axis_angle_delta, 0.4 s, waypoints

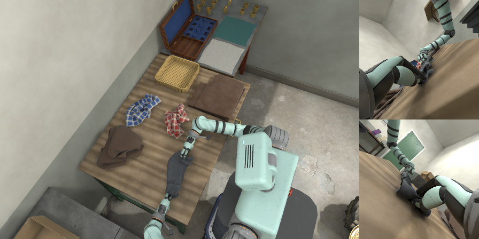R 462 -91 817, 7 63 -77, 9 77 64, 6, tips 13 30 104, 18 48 106, 4 49 106. L 431 141 812, 9 -66 -75, -10 74 -67, 0, tips 11 -44 102, 18 -39 104, 2 -40 104. Base. Camera 185 371 2148, 26 -43 -86, -89 -45 -5

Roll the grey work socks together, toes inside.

right position: 0.1 0.2 0.8; rotation: -0.99 0.10 0.05 9.8; gripper: 0.0; thumb: 0.4 3.1 -1.7; index: -0.2 -2.4 -1.2; middle: 0.1 -1.5 -0.7
left position: 0.0 0.0 -0.2; thumb: 0.6 -2.3 -1.5; index: -0.2 1.8 -1.0; middle: 0.3 0.8 -0.5
base: 0.0 0.0 0.0
